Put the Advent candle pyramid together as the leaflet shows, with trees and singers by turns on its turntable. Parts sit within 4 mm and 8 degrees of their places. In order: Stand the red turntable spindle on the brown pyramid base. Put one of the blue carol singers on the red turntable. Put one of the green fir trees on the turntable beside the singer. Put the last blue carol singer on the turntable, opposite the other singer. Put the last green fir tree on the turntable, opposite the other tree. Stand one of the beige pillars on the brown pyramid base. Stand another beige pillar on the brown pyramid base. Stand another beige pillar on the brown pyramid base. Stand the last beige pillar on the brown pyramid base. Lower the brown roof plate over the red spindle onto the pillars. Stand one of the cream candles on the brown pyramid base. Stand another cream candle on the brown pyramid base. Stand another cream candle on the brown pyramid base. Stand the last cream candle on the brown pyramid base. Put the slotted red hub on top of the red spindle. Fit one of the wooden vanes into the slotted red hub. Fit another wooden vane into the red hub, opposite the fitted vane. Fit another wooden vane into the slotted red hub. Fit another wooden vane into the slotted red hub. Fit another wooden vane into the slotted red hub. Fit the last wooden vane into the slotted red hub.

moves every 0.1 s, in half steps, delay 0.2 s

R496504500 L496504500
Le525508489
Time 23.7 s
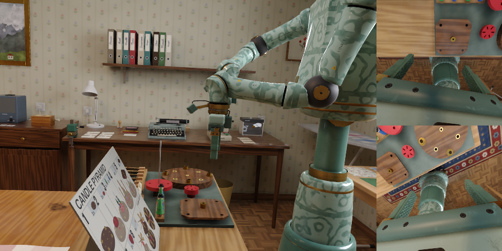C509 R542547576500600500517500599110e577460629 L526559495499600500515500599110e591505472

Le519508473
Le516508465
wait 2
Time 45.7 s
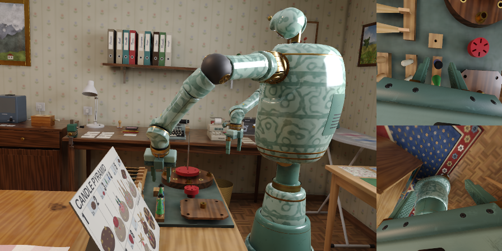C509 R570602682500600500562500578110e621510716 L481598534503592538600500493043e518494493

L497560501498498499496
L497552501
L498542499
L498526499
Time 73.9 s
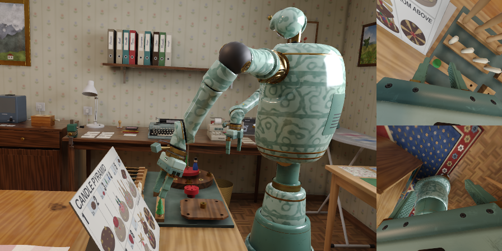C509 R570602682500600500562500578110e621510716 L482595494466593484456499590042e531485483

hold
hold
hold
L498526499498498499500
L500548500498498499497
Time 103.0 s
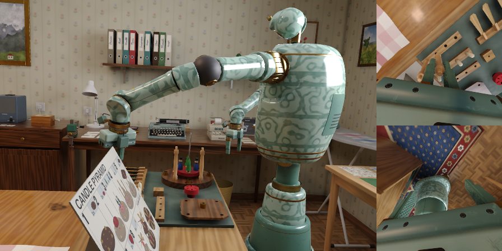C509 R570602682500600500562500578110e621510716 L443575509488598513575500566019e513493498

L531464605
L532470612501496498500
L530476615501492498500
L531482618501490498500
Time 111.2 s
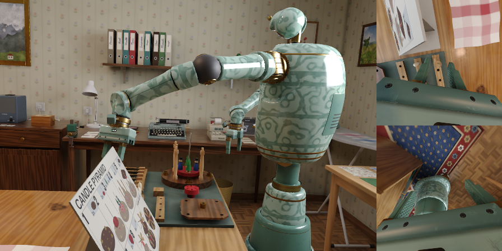C509 R570602682500600500562500578110e621510716 L443574490488594468405499532039e511494500

L497548503
L496550500500500500493
L496544500
L496536500
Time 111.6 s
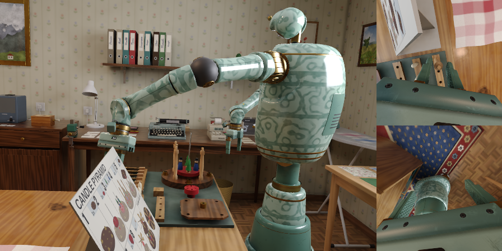C509 R570602682500600500562500578110e621510716 L443582490489594468405499532030e509497503

L496520500
L496508500500500500470
hold
hold
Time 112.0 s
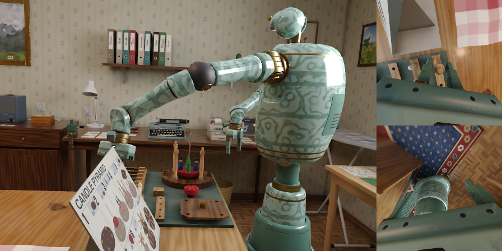C509 R570602682500600500562500578110e621510716 L443587490488594468405499532019e508499505

hold
L496502500
L496490500
L496476500
L496472500
L497476503
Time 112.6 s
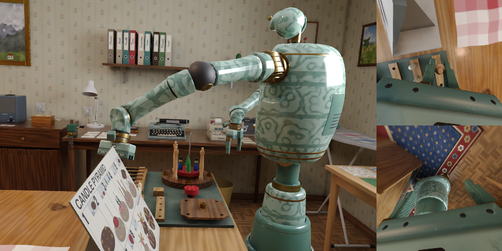C509 R570602682500600500562500578110e621510716 L443585490488594468405499532019e509498503

L497476507
L500472515
L505462537
L511454562
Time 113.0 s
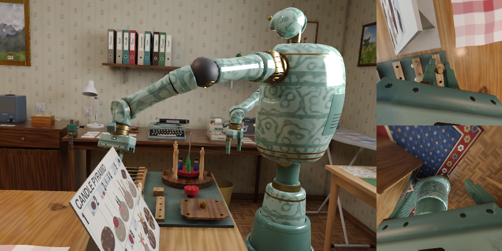C509 R570602682500600500562500578110e621510716 L443578491488594468405499532019e511495501

L516452585499512497500
L520454604499524497500
L523460612501532498500
L526466616501536498500
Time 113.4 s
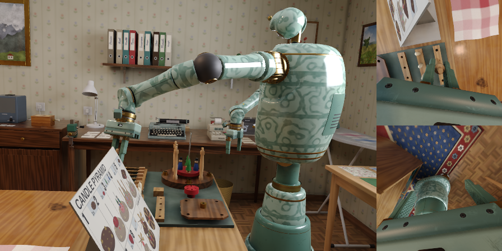C509 R570602682500600500562500578110e621510716 L447568506486594469408499538019e513492498

L528470616501540498500
L529474615500544500500
L532478616500546500500
L534480617499548497500
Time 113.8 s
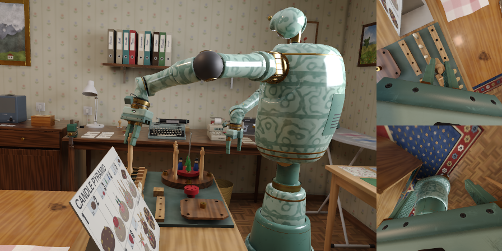C509 R570602682500600500562500578110e621510716 L453560530478594474421499562019e512491499

L539482617499550497500
L543482617501550498500e491492509
L547484614501550498500e489490515
L551486614501552498500e485494522
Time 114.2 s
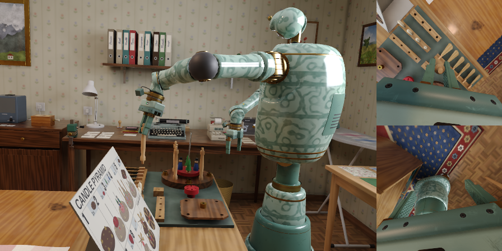C509 R570602683500600500562500578110e621510716 L462555554470594482448500586019e508491504

L556490607501550498500e485496524
L560492605501548498500
L568494602501546498500
L576496597500544500500
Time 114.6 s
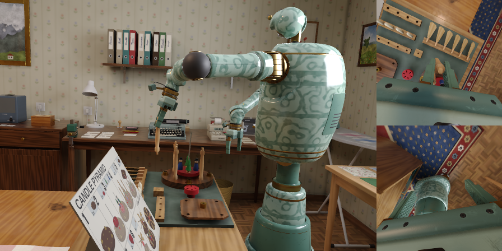C509 R570602682500600500562500578110e621510716 L474551577466594494483500599019e502491514

L585502588500542500500
L591508579501540498500
L594520568501534498500
L592534558501528498500
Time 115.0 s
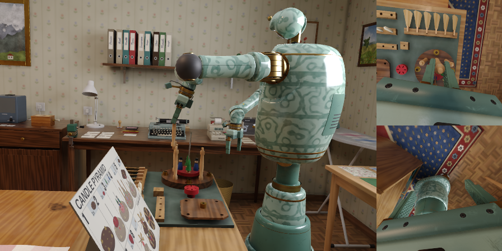C509 R570602683500600500562500578110e621510716 L489550595465594504512500599019e498492523

L579554543501516498500
L566570533
L545586521
L529592513
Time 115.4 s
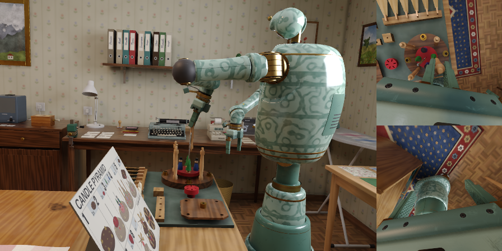C509 R570602683500600500562500578110e621510716 L511558607468594511532500595019e494500541

L515576507
L504556502
L497530501
L497512501
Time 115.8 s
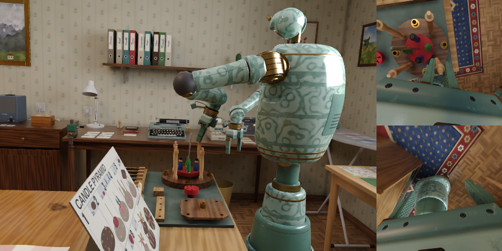C509 R570602683500600500562500578110e621510716 L517575610468594511531500595019e496510545

hold
L497504501
hold
L497510501
L497514501
L497514501
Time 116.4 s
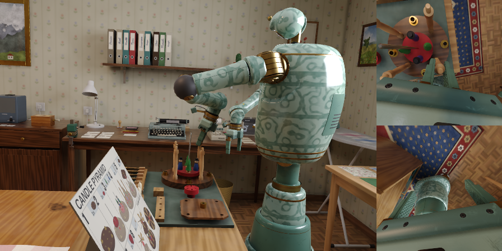C509 R570602683500600500562500578110e621510716 L517577609468594511531499595019e497510544

L497514503
L497514503
L497514501
L497512501
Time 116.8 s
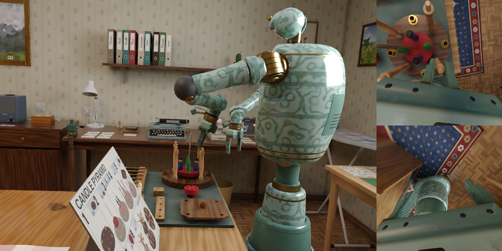C509 R570602683500600500562500578110e621510716 L517579609468594511531500595019e497512545

L497512501
L497512501
L497514501
L497514503
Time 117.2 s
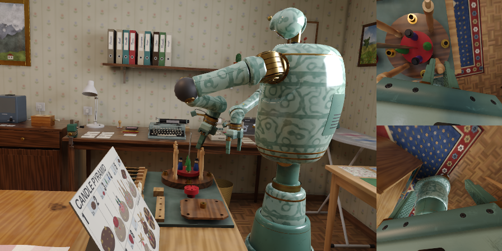C509 R570602683500600500562500578110e621510716 L517581609468594511531499595019e497513544

L497514503
L497512501
L497512501
L497510501
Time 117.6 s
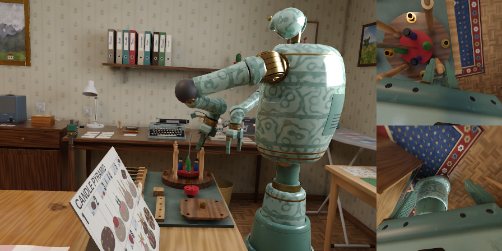C509 R570602683500600500562500578110e621510716 L517583609468594511531500595019e498514545

hold
L497510501500500500500
hold
hold
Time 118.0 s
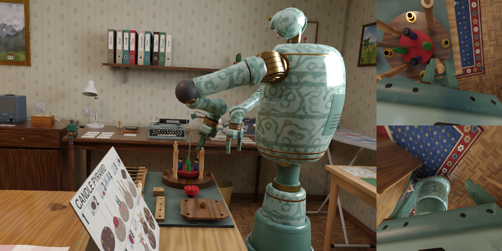C509 R570602683500600500562500578110e621510716 L517583609467594511531500595019e498514545

L497508501
L495506502500500500513
L495504502
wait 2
L499502502
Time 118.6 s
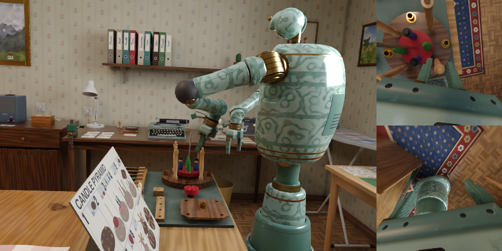C509 R570602683500600500562500578110e621510716 L517583609467594511531500595032e498514545

L507490499e496488498
L515472496
L511450494499500497500
L500432496497498497500
L478422490498496495500
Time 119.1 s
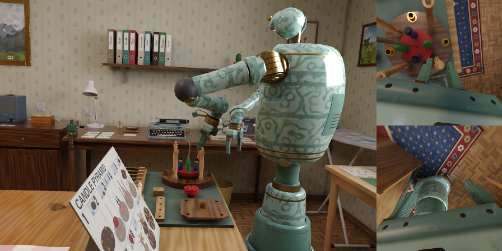C509 R570602683500600500562500578110e621510716 L519579609467594512531499595032e497510545

L457416484496496494500
L443424465497494492500
L442440445495494491500
L445460419495492491500
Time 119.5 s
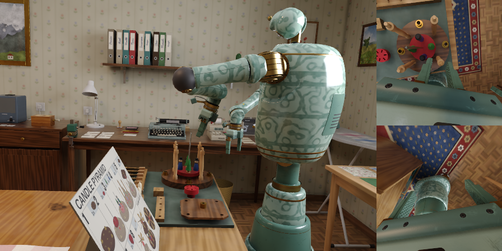C509 R570602683500600500562500578110e621510716 L514561606471595510529499596032e495499536

L450476398496492489500
L462494386497492488500
L473508377497492488503
L484522378496492489500
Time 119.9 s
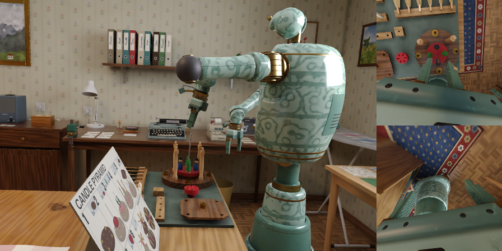C509 R570602683500600500562500578110e621510716 L503553587477597506524499597032e503492511

L493534382496490489500
L501546384496490489500
L507556389497492488505
L516566393497492488500e596474436
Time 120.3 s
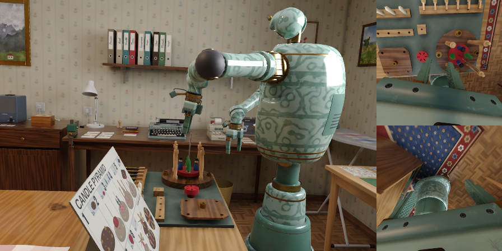C509 R570602682500600500562500578110e621510716 L501557564484599504519499598035e517489494

L524574401496492489500e586476447
L529580408498492490500e577480458
L534584412498492490500e563484469
L536586417500492491500e549490479
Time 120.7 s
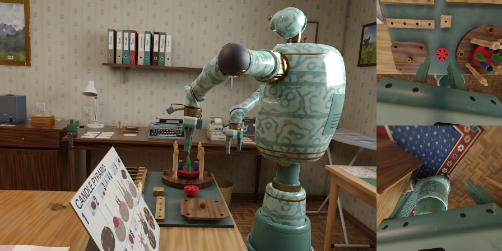C509 R570602682500600500562500578110e621510716 L505572538493600501512500599040e534485481

L539590421499494493503e536492484
L538590427e517492492
L536588435e494494504
L529570452e489496506
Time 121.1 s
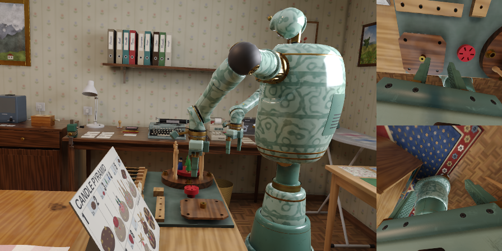C509 R570602683500600500562500578110e621510716 L513591520499600501507500600043e537485480

L519550469e485498509
L509528486e497496501
hold
hold
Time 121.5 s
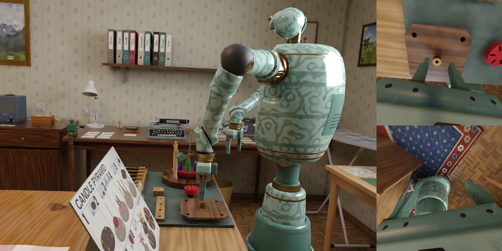C509 R570602683500600500562500578110e621510716 L519604512499600501507500600043e532486482

hold
L496502500
hold
L497506501499500497493
L497518501499498497500
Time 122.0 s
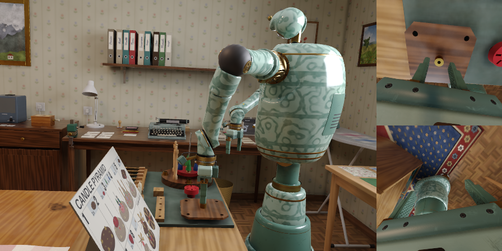C509 R570602682500600500562500578110e621510716 L519605511499600500507500600043e531486483

L497528501501498498491e490504507
L497530501e486508507
L498522499e492504503
L498512499
